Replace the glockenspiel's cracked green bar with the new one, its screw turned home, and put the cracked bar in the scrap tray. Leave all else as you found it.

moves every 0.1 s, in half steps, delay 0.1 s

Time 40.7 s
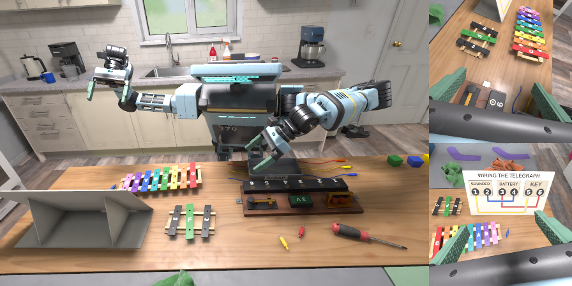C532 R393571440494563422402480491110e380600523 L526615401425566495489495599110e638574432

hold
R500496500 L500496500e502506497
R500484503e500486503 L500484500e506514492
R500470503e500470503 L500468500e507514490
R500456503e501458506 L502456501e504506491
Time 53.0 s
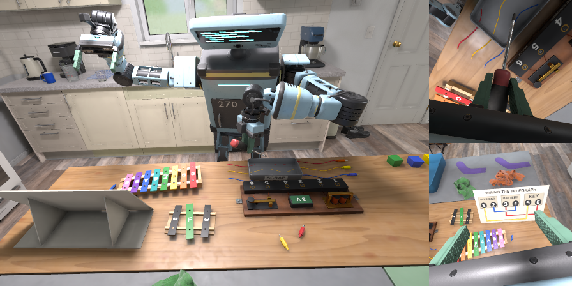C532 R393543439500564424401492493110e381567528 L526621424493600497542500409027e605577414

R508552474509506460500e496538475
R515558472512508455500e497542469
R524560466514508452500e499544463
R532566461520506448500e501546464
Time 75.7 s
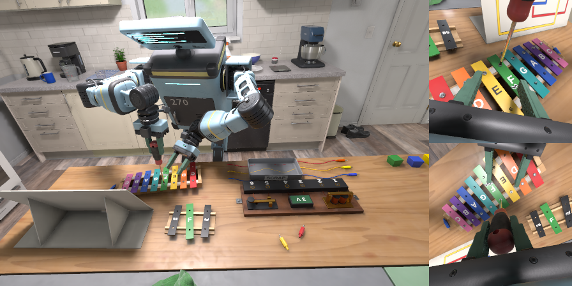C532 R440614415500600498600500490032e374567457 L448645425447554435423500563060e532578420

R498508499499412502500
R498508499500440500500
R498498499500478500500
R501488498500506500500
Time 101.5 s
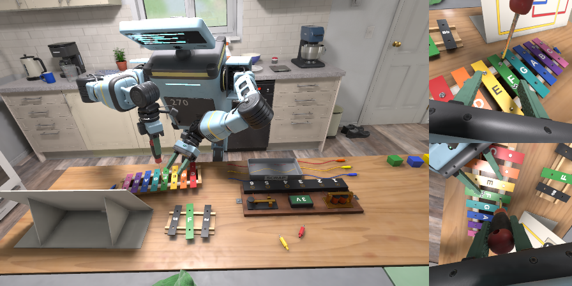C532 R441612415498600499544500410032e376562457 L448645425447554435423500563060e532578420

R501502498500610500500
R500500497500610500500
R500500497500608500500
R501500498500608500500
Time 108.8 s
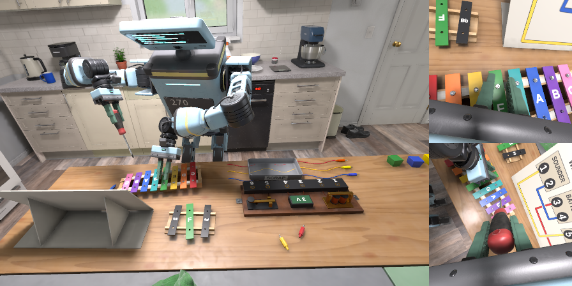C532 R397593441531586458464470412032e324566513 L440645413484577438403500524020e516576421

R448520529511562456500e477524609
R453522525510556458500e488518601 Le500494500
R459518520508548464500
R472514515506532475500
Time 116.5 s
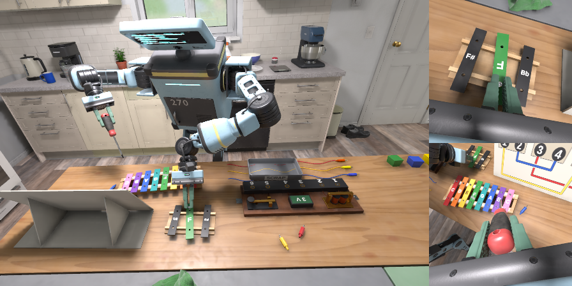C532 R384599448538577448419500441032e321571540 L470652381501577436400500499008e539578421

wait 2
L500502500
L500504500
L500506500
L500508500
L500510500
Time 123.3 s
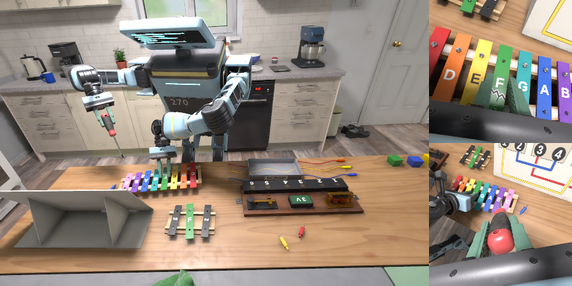C532 R384599448538577448419500441032e321571540 L439651424507574433401500489025e499584426

L509472501
L520460502500496500500e513472492
L541452504500488500500e517444490
L563450508500478500500e516416492
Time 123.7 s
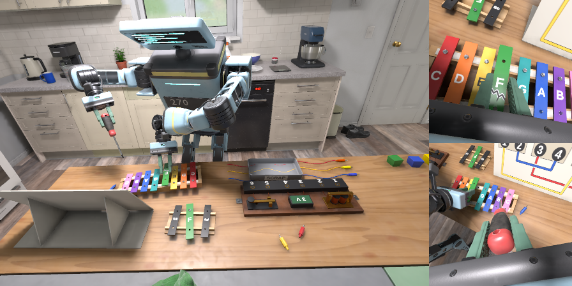C532 R384599448538577448419500441032e321571540 L443645424509574433401500487025e501580424

L582456509500470500500e521406495
L592468511500466500500e526416498
L598476510500464500500e527426504
L600482511501462498500e536446501
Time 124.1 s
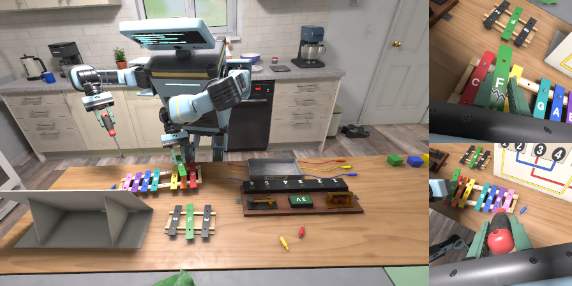C532 R384599448538577448419500441032e321571540 L463636426524574437407499463025e507559424

L600484511501462498500e549472496
L600490514501462498500e548474497
L600492514500462500500e552468500
L600494514500462500500e559478500
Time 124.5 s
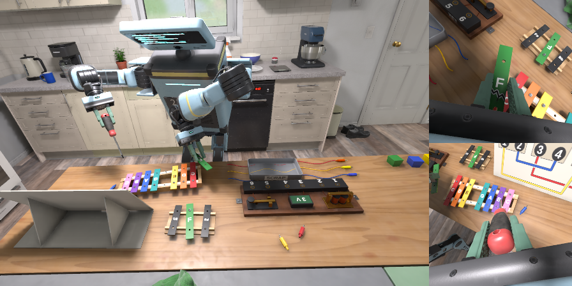C532 R384599448538577448419500441032e321571540 L485633429541574447421500439025e518552423

L601494512500462500500e573492497
L603498514500462500500e578500501
Re498498499 L600500514501462498500e583500504
L597500515501462498500e586500509
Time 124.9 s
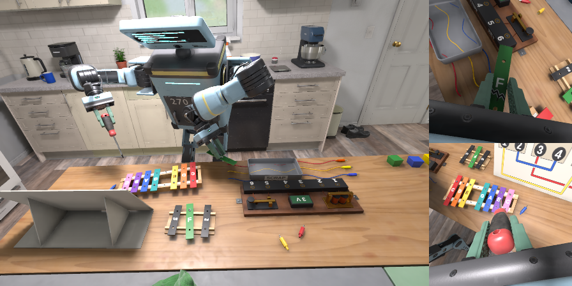C532 R384599448538577448419500441032e321570540 L504633431552574458438499421025e530550423

L596504516500464500500e590504514
L596504516500464500500e594506522
L595508515500464500500e603520528
L595512515501464498500
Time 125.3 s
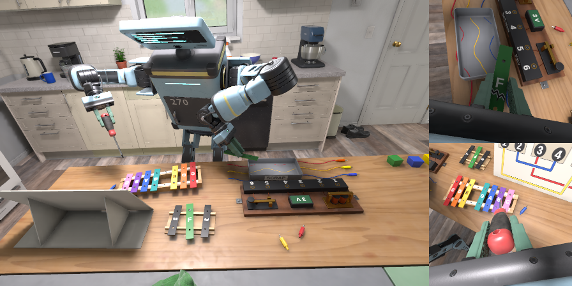C532 R384599448538577448419500441032e321571540 L527634435563574477465500406025e556553428

L593512514498466499500
L588518513498466499500
L583526514500470500500
L572532512500476500500
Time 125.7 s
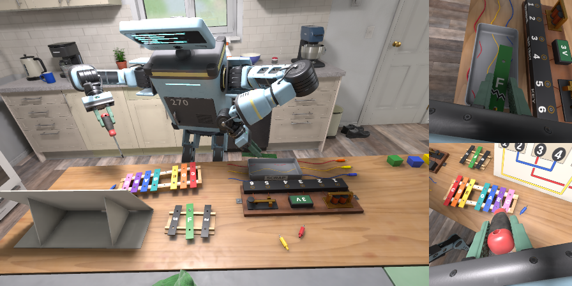C532 R384599448538577448419500441032e321571540 L547638438567574493490500401025e577558438

Re502500501 L553530508500486500500e556540539
L532524503501494498500e535542527
L514514500
L503504500498500499500
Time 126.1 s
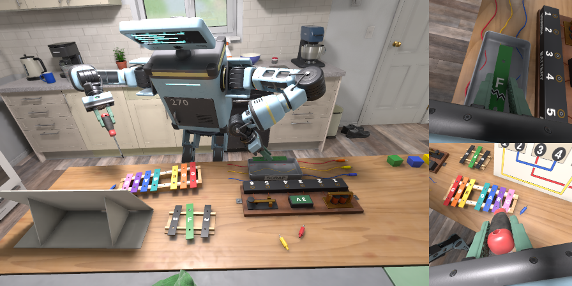C532 R384599448538577448419500441032e321571540 L555643439567574498497500400025e585564444

hold
hold
L504506498
L508516496
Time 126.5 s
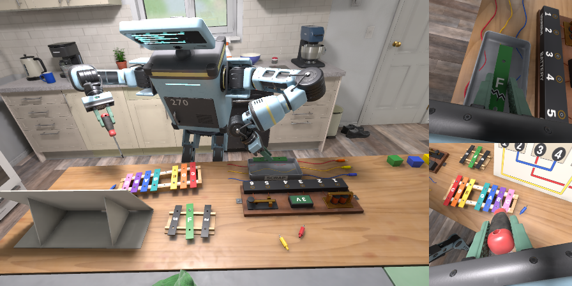C532 R384599448538577448419500441032e321570540 L555643439567574497497499400025e585565444

L512530496502502501500e510520507
L516542494e512536511
L516548494500502500500e509542509
L513546495e505538506
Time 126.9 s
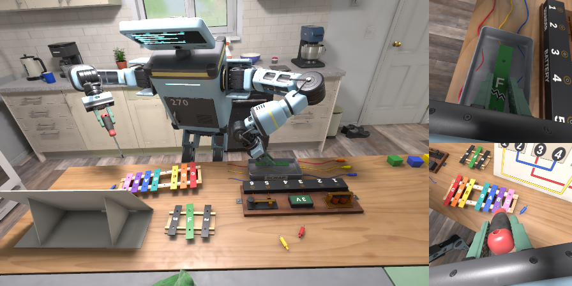C532 R384599448538577448419500441032e321570540 L559652438567574497495500400025e587571446

L508540496e503528502
L504530498e500520500
L500520500e500516500
L500514500e499516502
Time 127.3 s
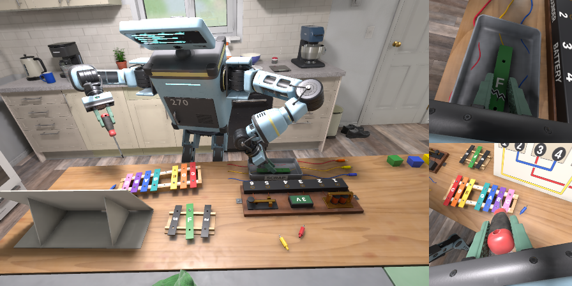C532 R384599448538577448419500441032e321570540 L560659437567574497495500400025e587577446

L500510500
hold
L500510500
hold
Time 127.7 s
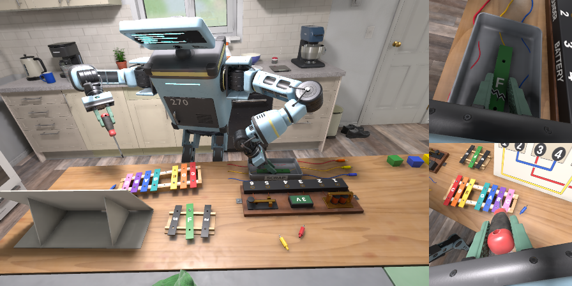C532 R384599448538577448419500441032e321570540 L560659437568573497495500400025e587578446

hold
L500508500
hold
L500504500
L500502500500500503511
L500500500
L500498500
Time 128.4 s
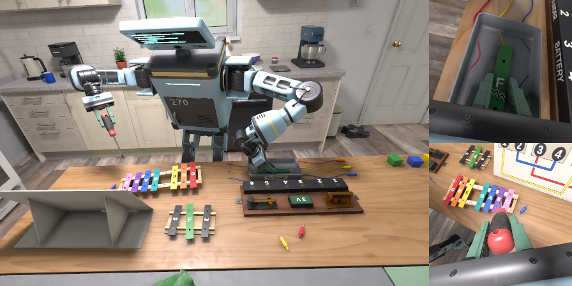C532 R384599448538577448419500441032e321570540 L560659437568573497495500400025e587578446

hold
hold
hold
L500496500
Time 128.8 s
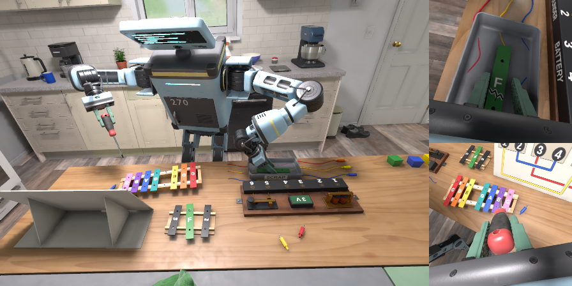C532 R384599448538577448419500441032e321570540 L560659437567574497495500400036e588577447

L500484500
L498468499
L495452497499500502500
L487442491498498503500
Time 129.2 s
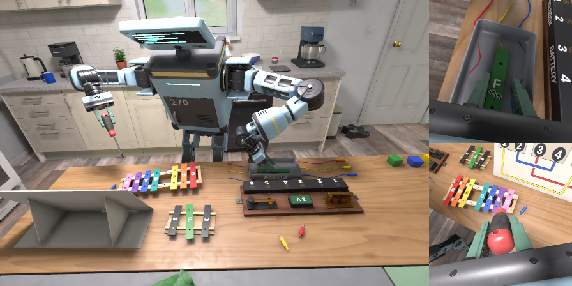C532 R384599448538577448419500441032e321570540 L559652437567574496495500400036e590575449

L469442478494488505500
L452450464489480509500
L434462451482472515500e463476462
L424474444480464518500e455478456
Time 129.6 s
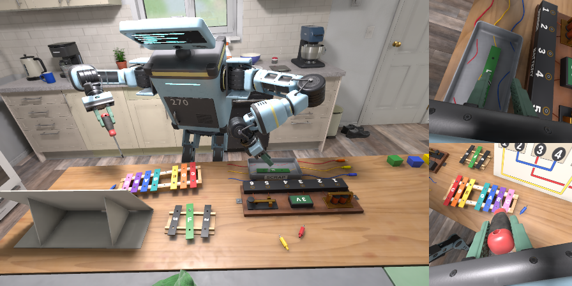C532 R384599448538577448419500441032e321570540 L549642430561579499509491401036e586570445

L421482442481460521500e455484459
L419488441481458521500e456488462
L417492441481456521500
L413494439481454521500
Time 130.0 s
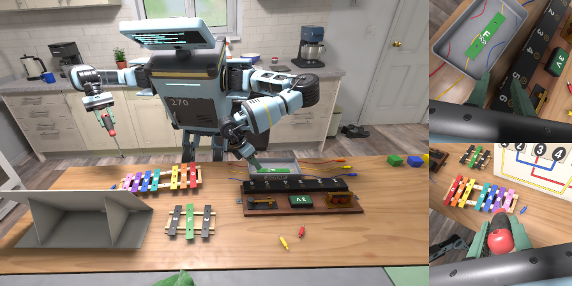C532 R384599448538577448419500441032e321570540 L532638417548587504541481411036e576568436

L414498437483454520500
L416498439486454520500
L418500440487452518500e441500469
L415502440490452518500
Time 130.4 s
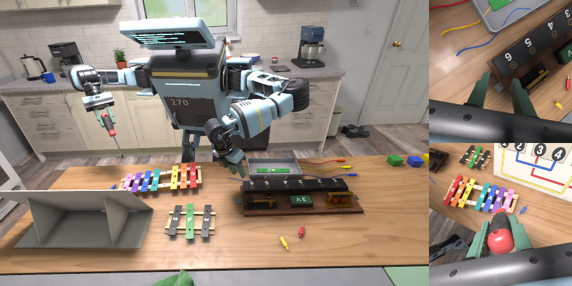C532 R384599448538577448419500441032e321570540 L513638404533594509573480434036e564568429

L413504439490452518500
L414508437493452517500
L416510439494450515500
L418512440496450517500
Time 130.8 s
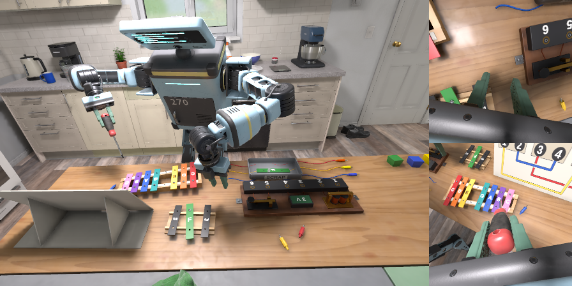C532 R384599448538577448419500441032e321570540 L494639391518597514593488466036e549572423

L419516441497452515500
L423520443500454514500e424520486
L427528447501460513500e421522491
L437536454501468508500
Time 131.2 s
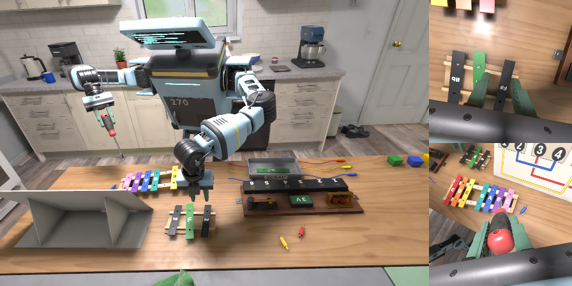C532 R384599448538577448419500441032e321570540 L477644378502598517600498500036e532577420

L457534467499482504500
L477528481499492502500
L491514491499498502500
hold
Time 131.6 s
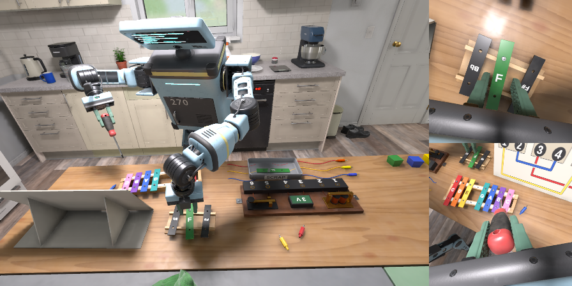C532 R384599448538577448419500441032e321570540 L470649374498598518600500510036e522581420

hold
hold
L501508498
L501518498
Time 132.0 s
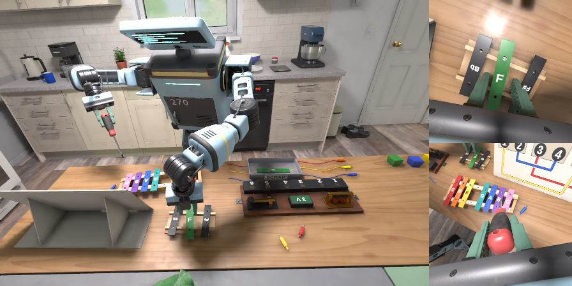C532 R384599448538577448419500441032e321570540 L470649374498598517600500510036e522581420

L502528501
L502532501498500499500
L502530501
L500522500
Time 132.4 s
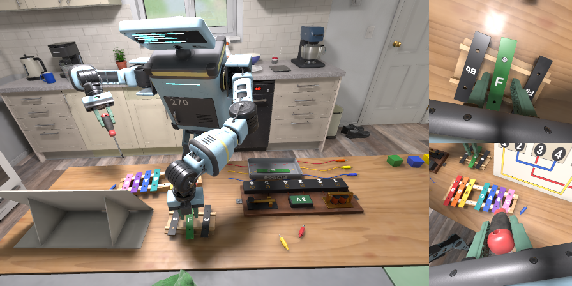C532 R384599448538577448419500441032e321570540 L471656374499599517600500509036e521585421

L500514500
L500508500
L500504500
hold
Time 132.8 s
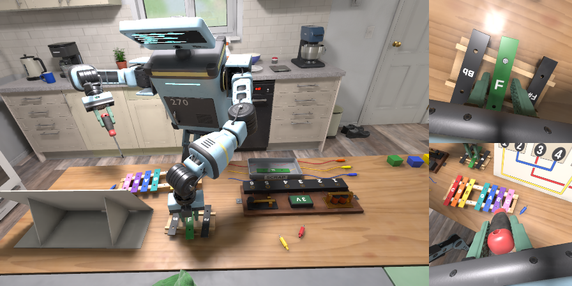C532 R384599448538577448419500441032e321570540 L471658374498599517600500510036e521586421

hold
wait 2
L500500500500500500497
hold
L500500500500500500497
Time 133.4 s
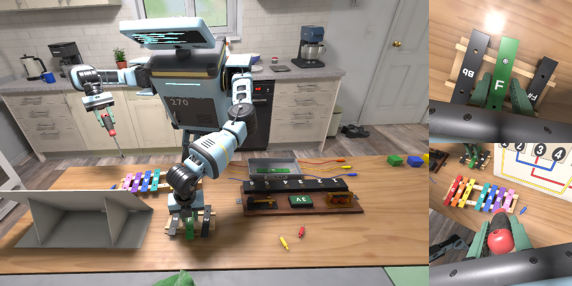C532 R384599448538577448419500441032e321570540 L471658374498599517600500509033e521586421

hold
L500500500500500500497
hold
L500500500500500500497
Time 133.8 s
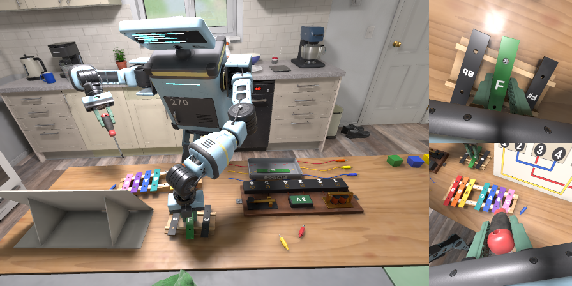C532 R384599448538577448419500441032e321570540 L471658374498599517600500509025e521586421

hold
L500500500500500500497
hold
L500500500500500500497
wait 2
L500498500
L500496500
L500490500
L500482500500502500500
L498470503500508500500
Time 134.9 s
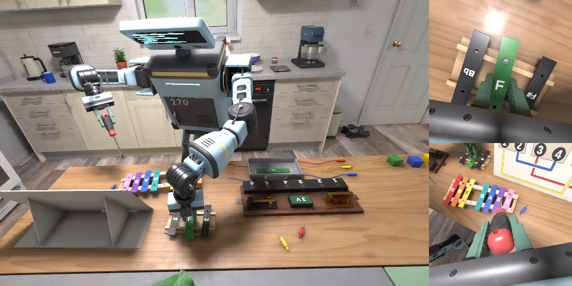C532 R384599448538577448419500441032e321570540 L471656374499599517600500509025e521585421

L496460509499518502500
L490452518495540507500e523466494
L484452526491560509500e528464495
L479458534491574509500e524472497
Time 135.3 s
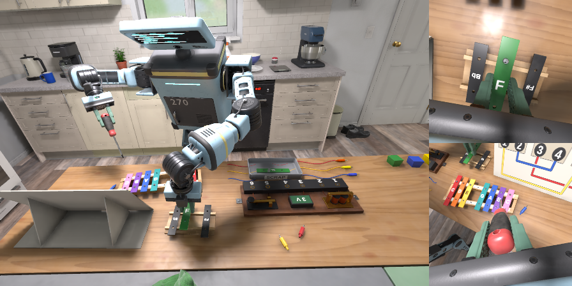C532 R384599448538577448419500441032e321570540 L469648376499599514599503487025e524581420

L474466540491580509500e518480498
L473472542491584506500e513482499
L472476544491584506500e510484500
L472484546492582504500e507488500
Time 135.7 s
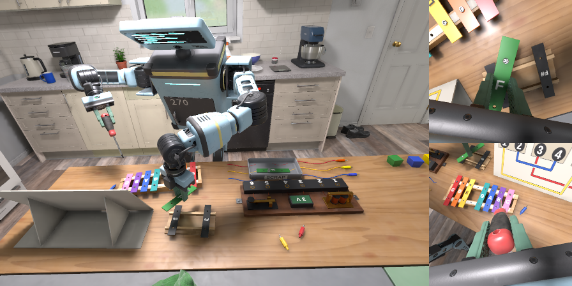C532 R384599448538577448419500441032e321570540 L463641386500600507568505427025e529575420

L469486547492582504500e500490500
L469492547492582501500e497492500
L469494547492580501500e493492500
L471498548491582499500e488492499
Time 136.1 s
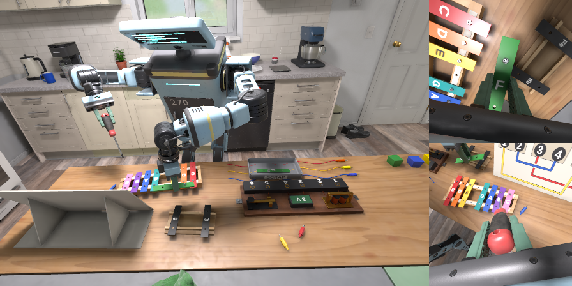C532 R384599448538577448419500441032e321570540 L456638397501600500513500401025e529573420

L468498549492582497500e483492500
L468502549493582495500e480496501
L468502549492584494500e477494501
L471508548492584494500e476496500
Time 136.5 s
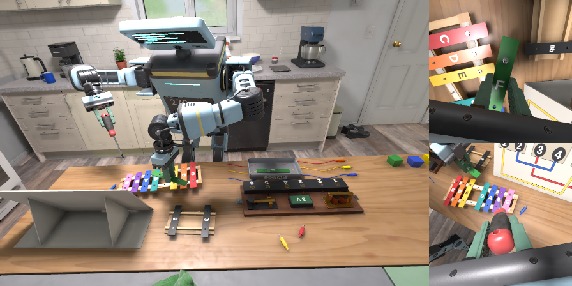C532 R384599448538577448419500441032e321570540 L450638407502600494452495412025e524571420

L469510547493582493500e473496500
L471514545494582491500e472498502
L472518544492580490500e466500503
L476528542492572490500e466506503
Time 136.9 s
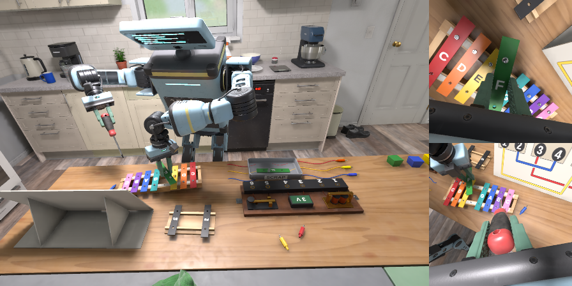C532 R384599448538577448419500441032e321570540 L443641417502599487410496456025e518571420

L478534536494562491500e468510504
L484530523497542493500
L490524515498522496500
L498516506498508499500
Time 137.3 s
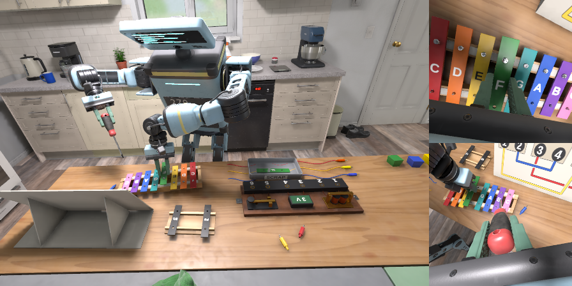C532 R384599448538577448419500441032e321570540 L440648423502599483401500489025e512573421

hold
hold
L500498500500500500500
hold
L497502500
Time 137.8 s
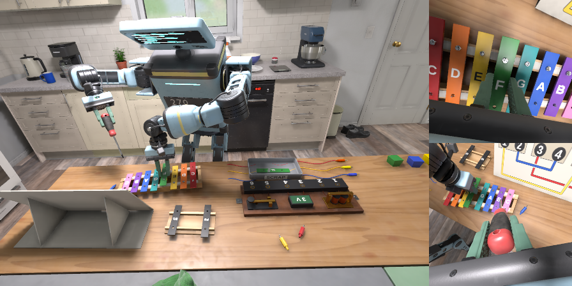C532 R384599448538577448419500441032e321570540 L440648423502599483401500490025e512573421

L497508500
L498512499
L500514500497502500500
L500510500
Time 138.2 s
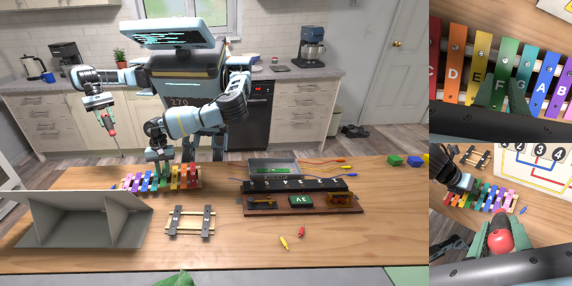C532 R384599448538577448419500441032e321570540 L439650423502598483401500490025e512574421

L500506500
hold
L500502500
hold
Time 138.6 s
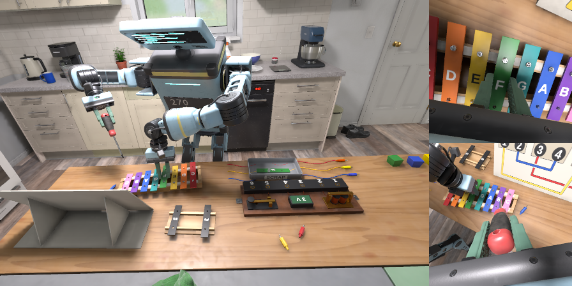C532 R384599448538577448419500441032e321570540 L439652423502598482400500491025e511575421

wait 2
L501500498
L501502498500498500500
L501504498
L500506500
L500506500
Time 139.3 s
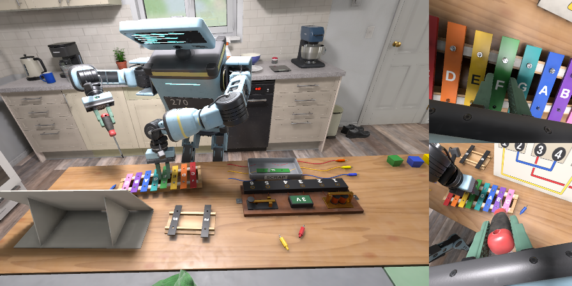C532 R384599448538577448419500441032e321570540 L440652423502598482401500490025e512575421

L500508500
L500508500
L499506502
L499504502
